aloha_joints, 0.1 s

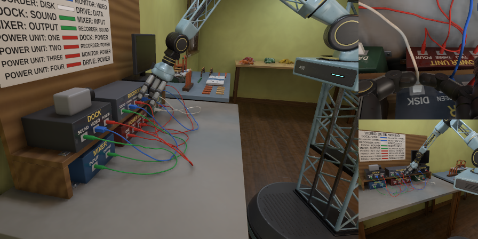R joints 31 50 24 99 -47 14 -46, 843 -154 138, 41 1 -91, 28 95 14, 3, tips 0 -15 156, 30 106 171, 0 11 158, -30 104 172. Torso joints 583. Camera 848 884 421, -12 -93 -35, -99 12 2
[0.538, 0.877, 0.424, 1.728, -0.821, 0.243, -0.807, 0.02, 0.000, -0.015, 0.156, 0.030, 0.106, 0.171, 0.000, 0.011, 0.158, -0.030, 0.104, 0.172, 0.583]

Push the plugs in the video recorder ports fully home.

[0.537, 0.870, 0.422, 1.738, -0.822, 0.237, -0.807, 0.06, 0.000, -0.019, 0.157, 0.030, 0.116, 0.164, 0.000, 0.015, 0.159, -0.030, 0.117, 0.162, 0.583]
